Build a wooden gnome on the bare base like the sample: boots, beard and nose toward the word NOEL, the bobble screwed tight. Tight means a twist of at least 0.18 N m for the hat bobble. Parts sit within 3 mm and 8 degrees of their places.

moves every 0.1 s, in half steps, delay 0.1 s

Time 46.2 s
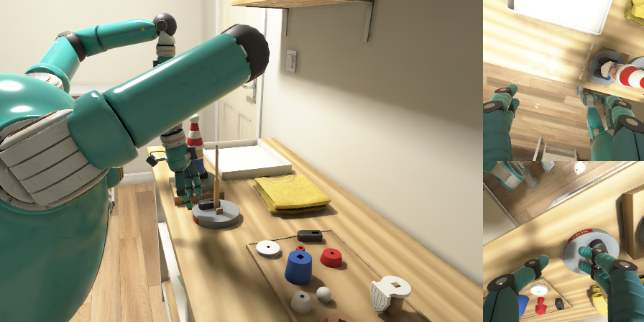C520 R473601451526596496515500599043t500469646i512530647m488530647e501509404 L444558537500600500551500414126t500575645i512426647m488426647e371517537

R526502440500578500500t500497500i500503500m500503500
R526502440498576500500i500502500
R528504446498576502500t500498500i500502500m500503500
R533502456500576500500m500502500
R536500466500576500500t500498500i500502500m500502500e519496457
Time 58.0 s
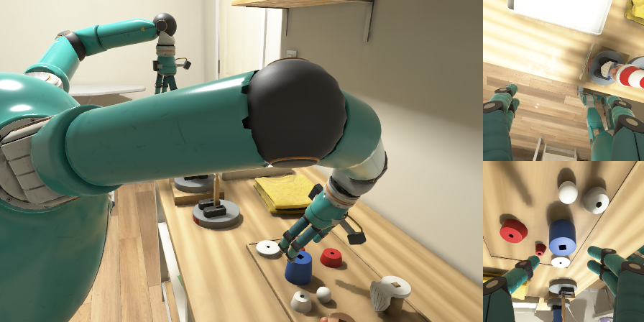C520 R535600400474591532423500436070t500456645i512543646m488543646e511516326 L444558537500600500551500414126t500575645i512426647m488426647e371517536

R500514504t500503500i500498500m500498500
R500528504498500500500t500507500i500495500m500495500
R500538504t500503500i500498500m500498500
R500540502t500507500i500494500m500494500
R500538500t500499500i500499500m500499500
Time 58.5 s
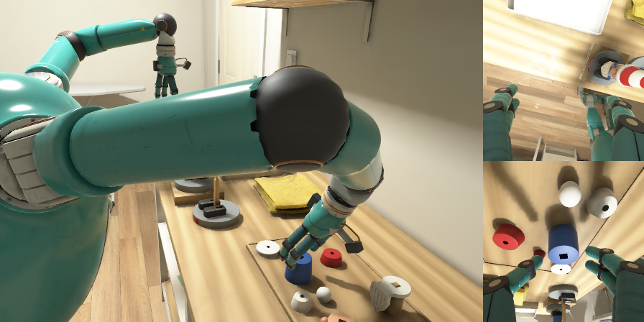C520 R535607401474591531423499436062t500461645i512540646m488540646e513518328 L444558537500600500551500414126t500575645i512426647m488426647e371517536

R500532500t500503500i500496500m500496500e507508511
R500518500t500505500i500489500m500489500e503502508
R500506500t500505500
Rt500505500i500495500m500495500
Rt500501500
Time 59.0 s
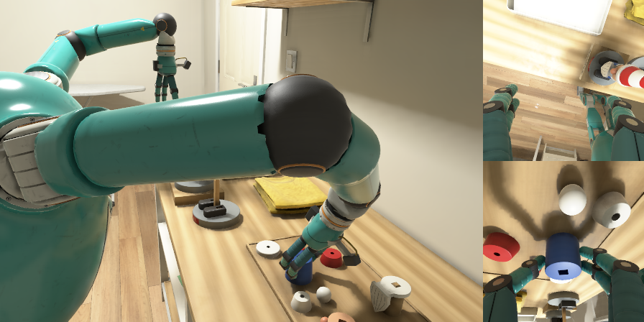C520 R535612401474591531423500436047t500466646i512530647m488530647e514520330 L444558537500600500551500414126t500575645i512426647m488426647e371516536

Rt500507498i500496499m500497499
Rt500513497i500491498m500492498
Rt500516496i500488497m500489497
R500496500
R498480502t500516496i500487497m500488497
R493456508500502500500
R480430527500506500500m500488498
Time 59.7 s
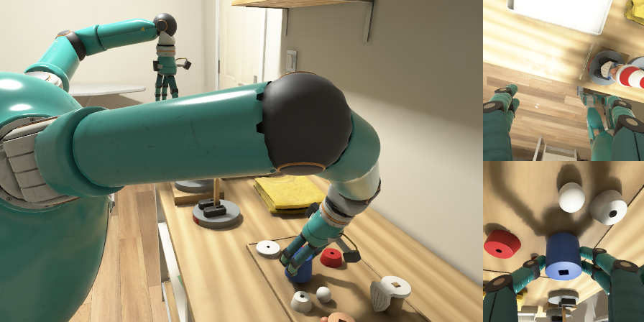C520 R535610402474591531423500436045t500468645i512530646m488529646e514519330 L444558537500600500551500414126t500575645i512426647m488426647e371516536

R463414550500508500500
R447414569500512500500e489454517
R438424580500514502500e492452530
R436428586500516502500e493452542
R436426586500516500500e491448547
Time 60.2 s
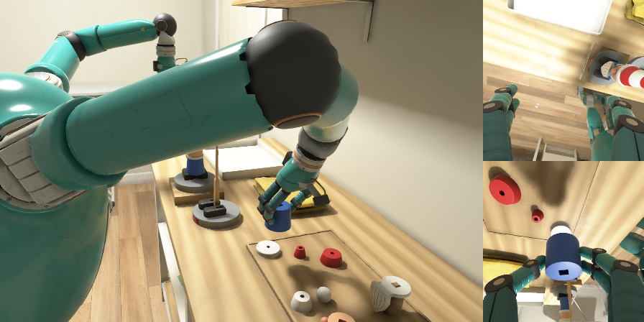C520 R523588418478591534416500445045t500468645i512530646m488529647e511508332 L444558537500600500551500414126t500575645i512426647m488426647e371517536

R436428584500514502500e488448553
R436424586502514502500e484446559
R436430584500516502500e482450563
R436428586500516500500e476448565
R436430586500514500500e469448570
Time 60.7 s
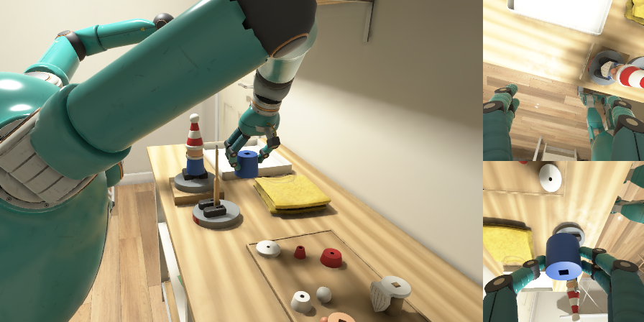C520 R505568442483592537409500458045t500468645i512530646m488529647e507494347 L444558537500600500551500414126t500575645i512426647m488426647e371516536

R436438584500514500500
R441460578500510500500
R449480569502506500500
R465502550
R478514531
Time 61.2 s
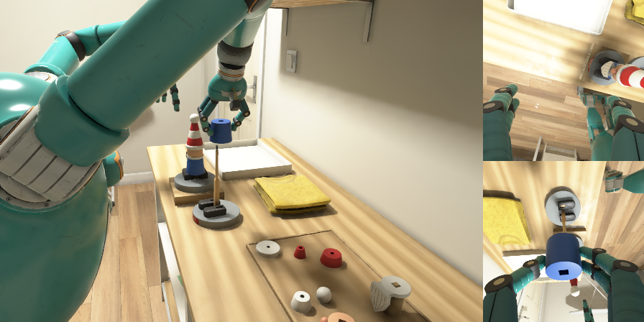C520 R490557463487592538406501467045t500468645i512530646m488529647e499483367 L443558537500600500551500414126t500575645i512426647m488426647e371516536

R491514513
hold
hold
hold
R502506496
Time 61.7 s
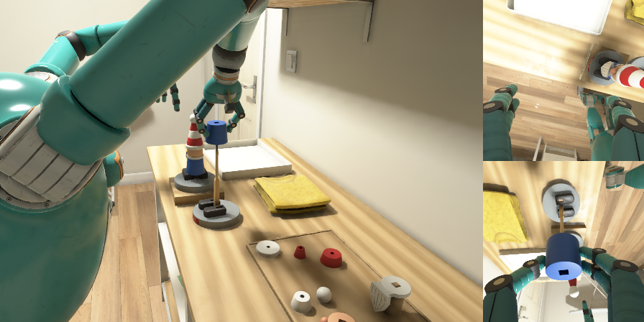C520 R488559466487591539406501467045t500468645i512530646m488529647e498483372 L444558537500600500551500414126t500575645i512426647m488426647e371516536

R504514494498502502500
R504520496
R502526498
R500536498
R500546500
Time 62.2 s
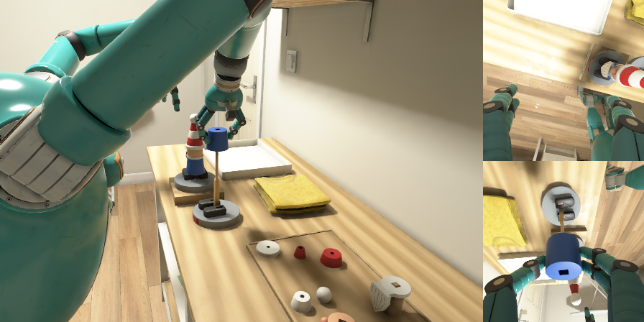C520 R489564465487592538405500468045t500468645i512530646m488529647e499484372 L444558537500600500551500414126t500575645i512426647m488426647e371516536

R502562500
R502574500
R500570498
R500554498
R500536500
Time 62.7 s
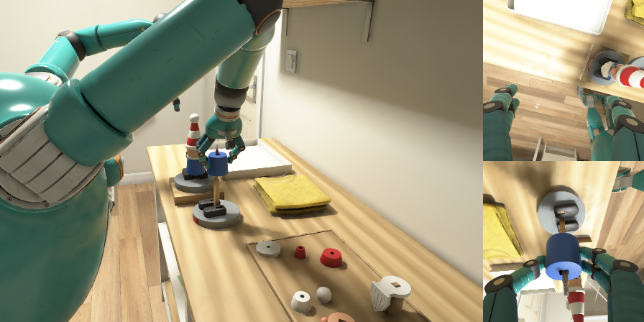C520 R489582465486592538405499468044t500468645i512529646m488529647e502489378 L444558537500600500551500414126t500575645i512426647m488426647e371516536

R502528498
R502530498
R500540498
R502550498
R502556498500502498500
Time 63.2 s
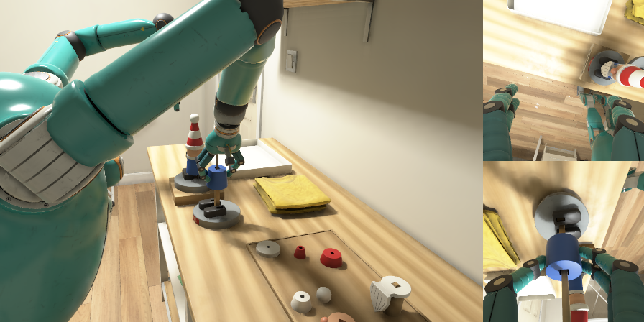C520 R489591465486591538405499468044t500468645i512529646m488529647e503493382 L443558537500600500551500414126t500575645i512426647m488426647e371516536

R502554500
R502548498
R504534498
R502520498
R502510498
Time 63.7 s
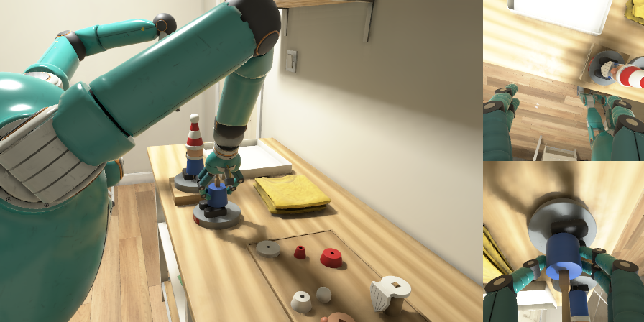C520 R489603465487591538405500468044t500468645i512529646m488529647e503497389 L444558537500600500551500414126t500575645i512426647m488426647e371516536

hold
hold
R500500500
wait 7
Rt500511498i500492499m500491498
Rt500503500i500498500m500497500
Rt500499500i500501500m500501500
Rt500498500i500502500m500502500
Rt500497500i500503500m500503500
Rt500496500i500505500m500505500
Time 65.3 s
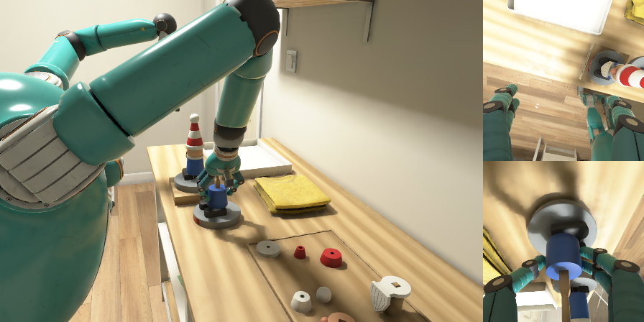C520 R489604465487592538405500468049t500466645i512531646m488532647e503497390 L444558537500600500551500414126t500575645i512426647m488426647e371516536

Rt500496500i500506500m500506500
Ri500504500
Rt500499500
Ri500501500
R500496498
R505484490
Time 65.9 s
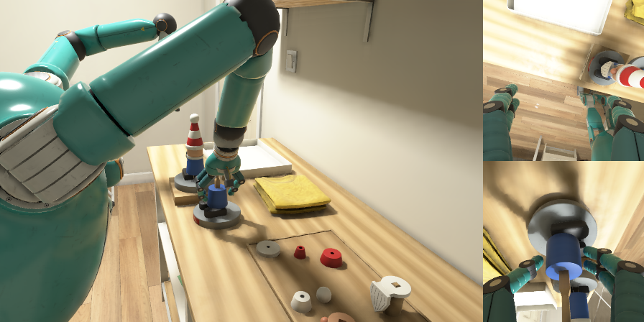C520 R489604465487592538405500468058t500462645i512537646m488537647e503497390 L444558537500600500551500414126t500575645i512426647m488426647e371516536

R512470475t500498500i500502500m500501499
R526464444
R540466416t500498500i500503500m500502500
R558476406500498500500i500502500
R574486407t500498500i500502500m500503500
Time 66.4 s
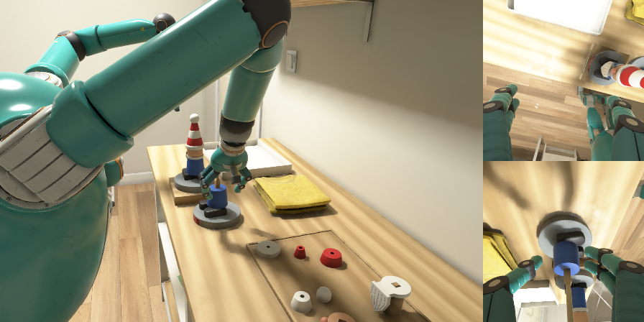C520 R494597454487591539405500468061t500460645i512539646m488538646e506493375 L443558537500600500551500414126t500575645i512426647m488426647e371516536

R582496413498498500500m500502500
R588498418498498498500t500497500i500502500m500502500e521550391
R590500418
R592500418500498498500t500497500i500503500m500502500
R590500420500498496500m500502500
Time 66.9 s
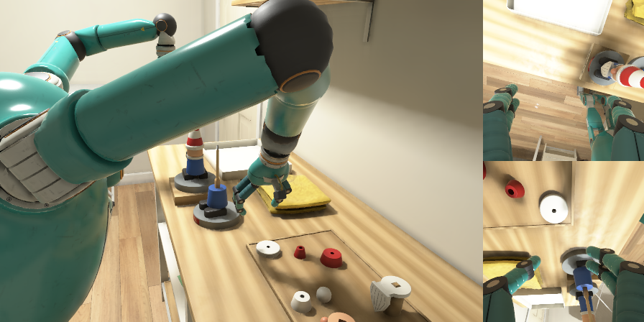C520 R516595429488592538406501467067t500457645i512541646m488541647e512503343 L444558537500600500551500414126t500575645i512426647m488426647e371517536

R590500420t500498500i500503500m500503500
R589500422498500498500
R590500420498498498500t500498500i500502500m500503500e492516465
R590500420m500502500
R590500420500498496500t500497500i500502500m500502500
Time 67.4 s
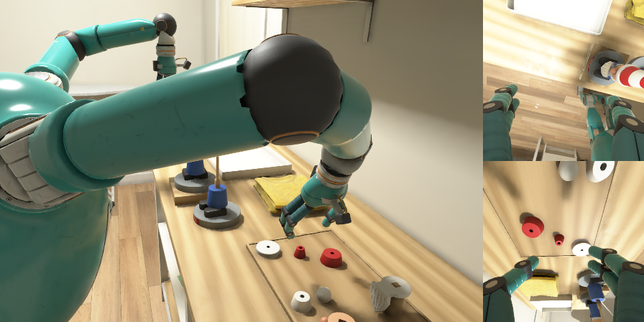C520 R541595407488592537406502465073t500455645i512544646m488544647e510511327 L444558537500600500551500414126t500575645i512426647m488426647e371516536

R590502420t500498500i500502500
R590500420t500498500i500503500m500502500
R587504422498498496500
R579508431t500499500m500502500
R555516452t500499500
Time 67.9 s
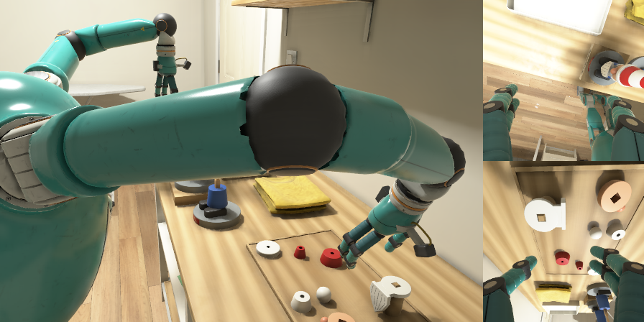C520 R565595385489592537407504464078t500452645i512547646m488547647e511518324 L444558537500600500551500414126t500575645i512426647m488426647e371516536

R532520472
R515514487e503502508
R504504496500500498500
hold
hold
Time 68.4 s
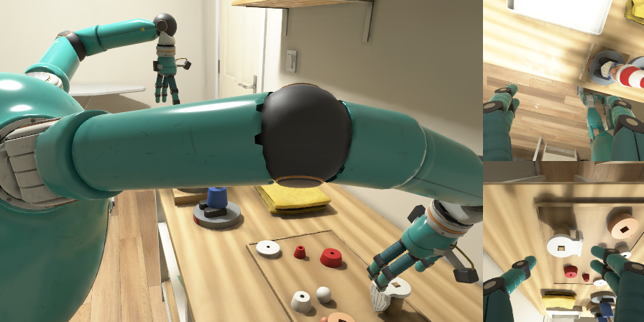C520 R574598377490593537407504463079t500451645i512548646m488548647e514521328 L444558537499600500551500414126t500575645i512426647m488426647e371517536

R498518506500506500500t500501500i500499500
R493536508500512500500t500505500i500496500m500497500
R496542506498510500500t500503500
R500536502t500503500
R500524500t500506500i500495500m500495500
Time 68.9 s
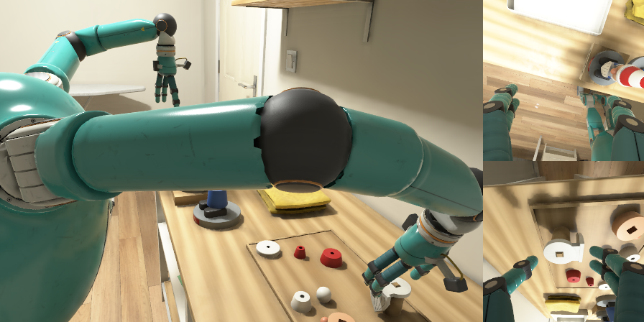C520 R573604378493593537405505469074t500454645i512545646m488546647e514523327 L444558537500600500551500414126t500575645i512426647m488426647e371517536

R500508500t500505500i500493500m500493500
Rt500502500i500499500m500498500
Rt500506500i500495500m500495500
Rt500503500i500497500
Rt500505500i500495500m500495500
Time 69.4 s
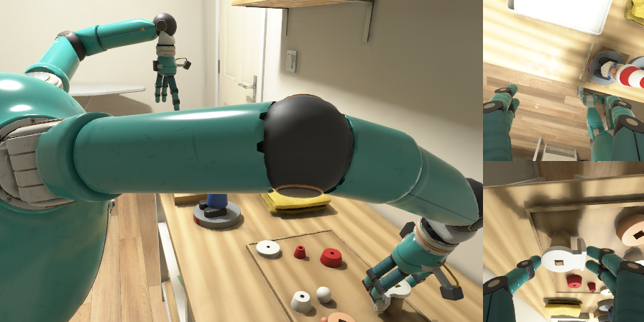C520 R573607379493593537405505469064t500460646i512540646m488540647e514524328 L444558537500600500551500414126t500575645i512426647m488426647e371517536

Rt500502500i500499500m500499500
Rt500508499i500495500m500495500
Rt500513498i500491499m500491499
R500498500t500514497i500489498m500490498
R500490500t500515497i500488498m500489498
R500478500m500489498
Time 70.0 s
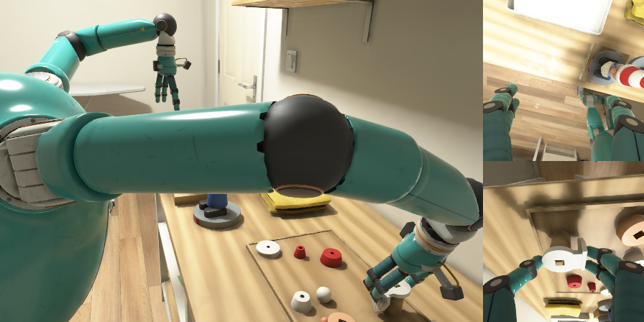C520 R573607379493593537405505469058t500463645i512538646m488538647e514524328 L444558537500600500551500414126t500575645i512426647m488426647e371517536

R500462500
R496446504
R481428519
R464418536
R442434558500498502500e479460489
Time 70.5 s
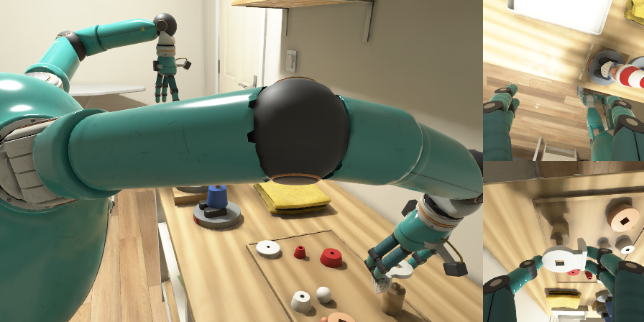C520 R571595380493593537405505469058t500463645i512538646m488538646e512519325 L444558537500600500551500414126t500575645i512426647m488426647e371517536

R423458575e484466495
R416468585500498500500e488468501
R416470585502498500500
R414474584500496502500
R414472584
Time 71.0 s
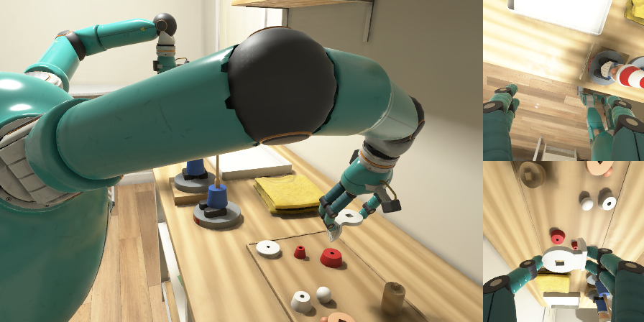C520 R552582400493593537405506468058t500463645i512538646m488538646e508509324 L444558537500600500551500414126t500575645i512426647m488426647e371516536

R416470585
R416472583500498500500e499464540
R416472583e499460550
R416472583500498502500e498462556
R416472585e498464562
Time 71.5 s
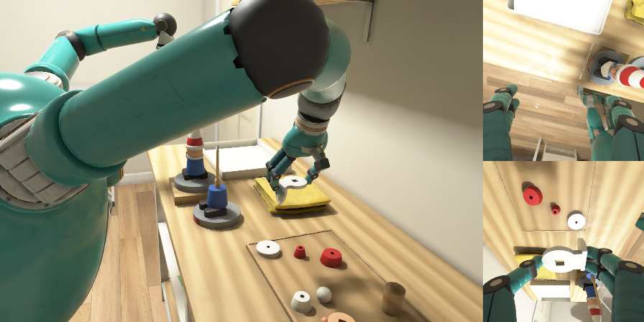C520 R529574423493593536406506466058t500463645i512538646m488538646e508500334 L444558537500600500551500414126t500575645i512426647m488426647e371516536

R416470583502496502500e493462568
R416470583502496500500e489462571
R414472582500498500500e485464577
R418476583e481466581
R423478579500498500500e477470579
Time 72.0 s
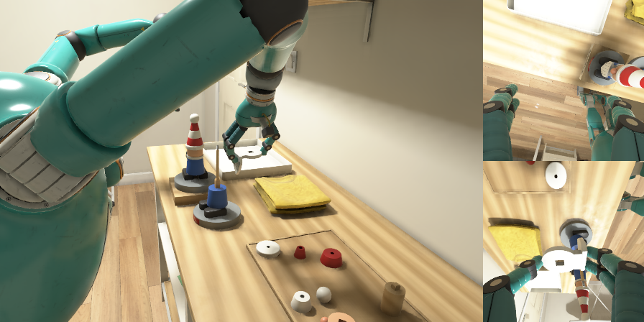C520 R506566446492593536407505464058t500463645i512538646m488538646e505490353 L444558537499600500551500414126t500575645i512426647m488426647e371517536

R429486569e477478573
R440500558e480486563
R459508541e485492547
R476518524e492498530
R491514509
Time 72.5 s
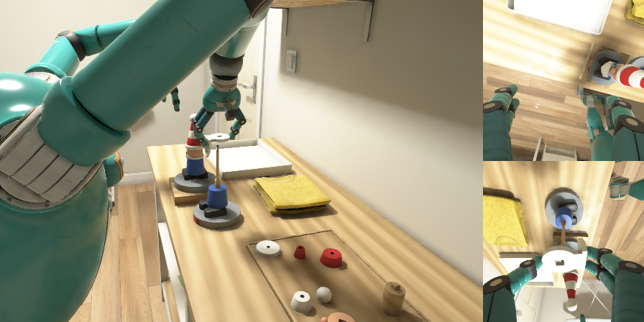C520 R488564464492593536407506463058t500463645i512538646m488538646e499484372 L443558537500600500551500414126t500575645i512426647m488426647e371517536

hold
hold
hold
R502508500500500502500
R504516500
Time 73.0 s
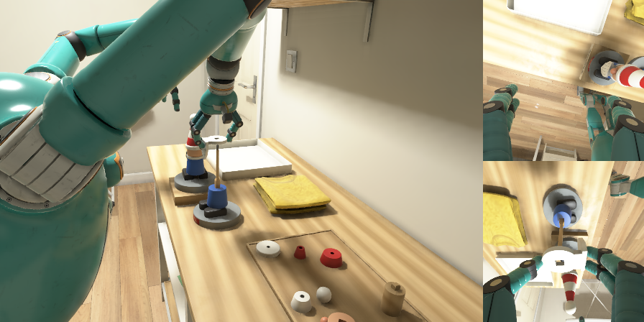C520 R487566465491593536407506463058t500463645i512538646m488538646e499485374 L444558537500600500551500414126t500575645i512426647m488426647e371517536

R504524500
R502528500500502500500
R500538498
R502548498
R502562500
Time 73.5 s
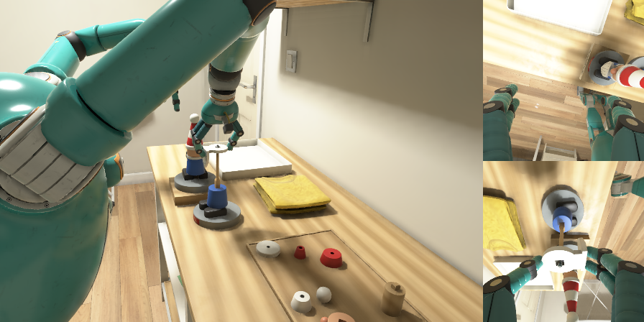C520 R488573465491593536407505464058t500463645i512538646m488538646e501487376 L444558537500600500551500414126t500575645i512426647m488426647e371517536

R502574500
R500568500
R500550500
R500536500
R500528500
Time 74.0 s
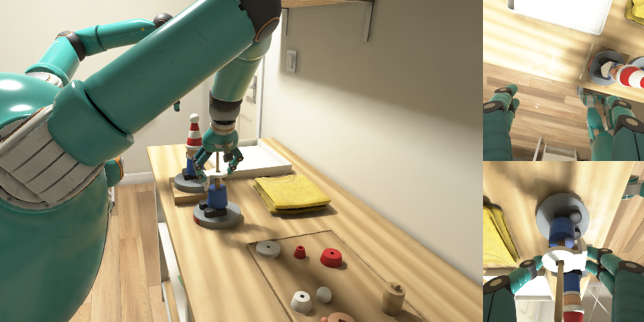C520 R488590465490593536407504464058t500463645i512538646m488538646e502492383 L444558537500600500551500414126t500575645i512426647m488426647e371517536

R502528500
R502530498
R502528498
R502518498
R502508498
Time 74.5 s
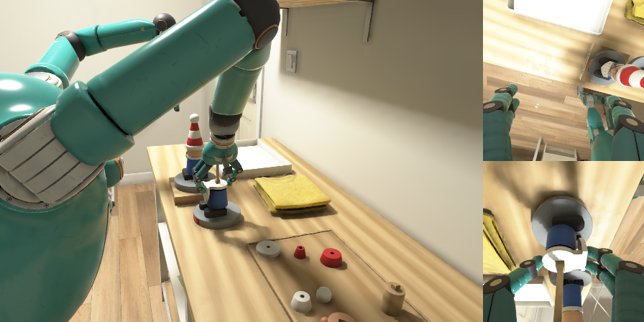C520 R488598465490593536407504464058t500463645i512538646m488538646e503495387 L444558537500600500551500414126t500575645i512426647m488426647e371517536

hold
hold
R502502498
R500500500500500500500
hold
hold
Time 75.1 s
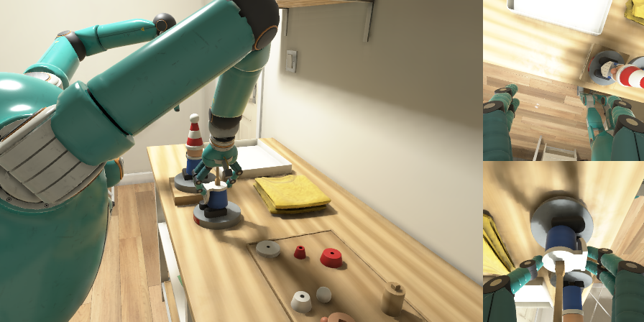C520 R488599465490593536407504464059t500463645i512538646m488539647e503495388 L444558537500600500551500414126t500575645i512426647m488426647e371517536

hold
Rt500511498i500490499m500490499
Rt500505500i500496500m500496500
Rt500499500i500501500m500501500
Rt500498500i500502500m500502500
Rt500497500i500503500m500503500
Rt500496500i500504500m500504500
Rt500494500i500505500m500505500
R500500500i500503500m500502500
Ri500501500
Rt500499500
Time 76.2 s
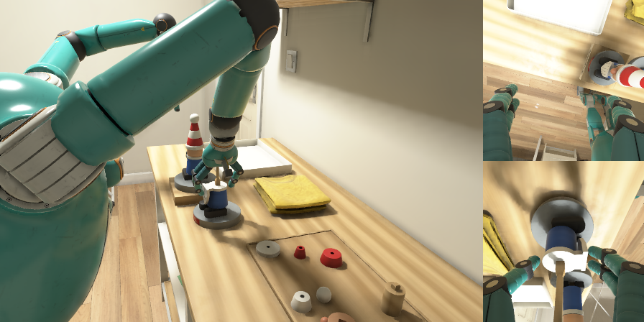C520 R488599465490593536407504464071t500456645i512544647m488544647e503495388 L444558537500600500551500414126t500575645i512426647m488426647e371517536

hold
R502488494
R507472484498500500500
R519464457
R533466426t500501500i500499500m500499500
R546476407500496500500
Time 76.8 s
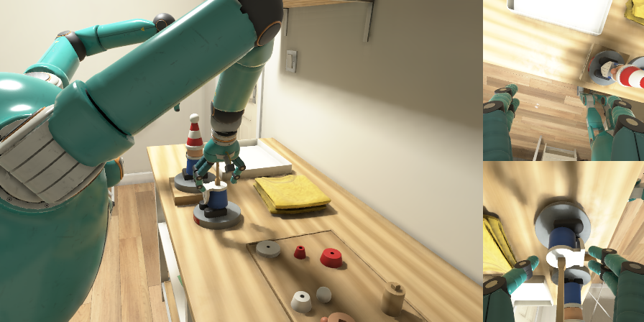C520 R490594460491593536407504464072t500455645i512544647m488544647e504493381 L443558537500600500551500414126t500575645i512426647m488426647e371517536

R553490401500492500500m500498500
R557504400500492502500t500504500i500497500m500497500
R561514400500490502500t500501500i500499500m500499500
R563518400498488502500i500499500
R563518402498488502500t500500501m500499500e503552392
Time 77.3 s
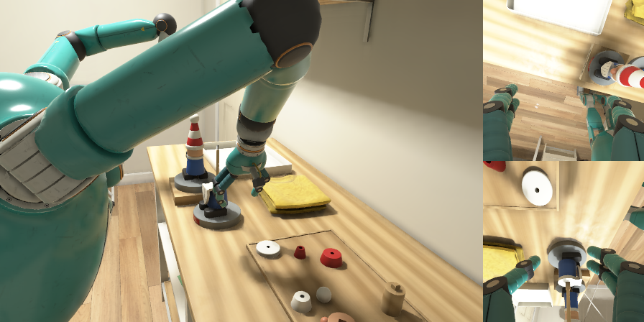C520 R504592434488593536409504458068t500457645i512542647m488542647e510498349 L444558537500600500551500414126t500575645i512426647m488426647e371517536

R563516404500490500500t500501500
R563518402500490500500t500501500m500499500
R563518402498488500500i500499500
R563518404498488500500i500498500m500499500
R563516404498488500500
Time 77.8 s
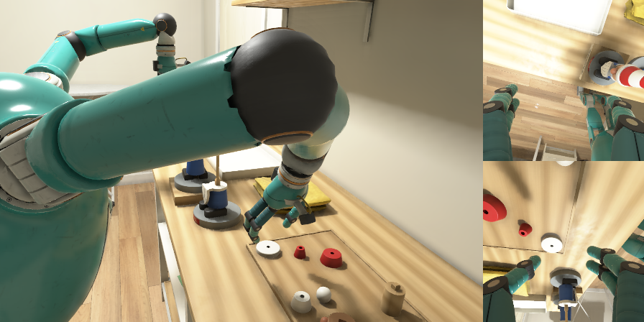C520 R521597406483593533414502449067t500458646i512542647m488541647e508511323 L444558537500600500551500414126t500575645i512426647m488426647e371517536

R563516402498488502500t500501500m500499500
R563518402500488502500
R565518402500488500500i500499500m500499500
R560520406498490498500t500503500i500497500m500497500
R556522412498490500500t500501500i500499500m500499500
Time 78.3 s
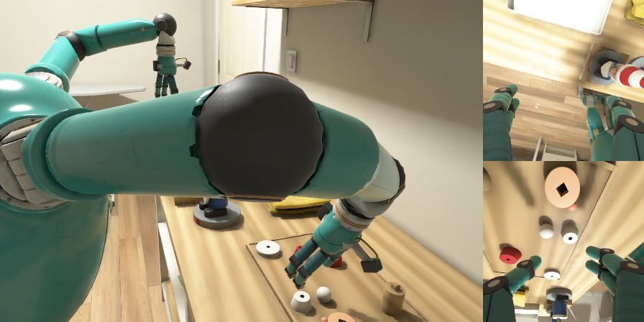C520 R538601379477592531420501440065t500459646i512540647m488540647e503518311 L444558537500600500551500414126t500575645i512426647m488426647e371517536

R542524435498492500500
R527526462
R511520483
hold
hold
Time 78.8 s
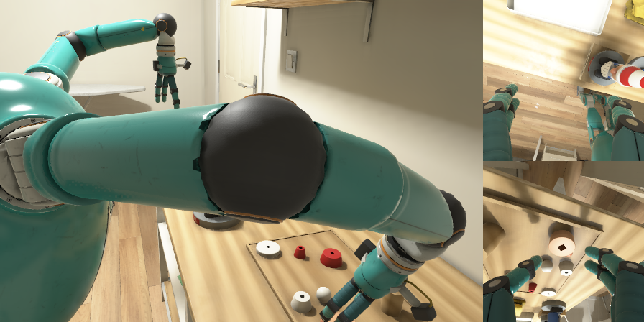C520 R548607364476593528424500435062t500460646i512539647m488539647e504521311 L444558537500600500551500414126t500575645i512426647m488426647e371517536

hold
R500518506t500502500i500498500m500498500
R499536510t500503500m500497500
R499542508t500503500i500497500m500497500
R500538504t500504500i500497500m500497500
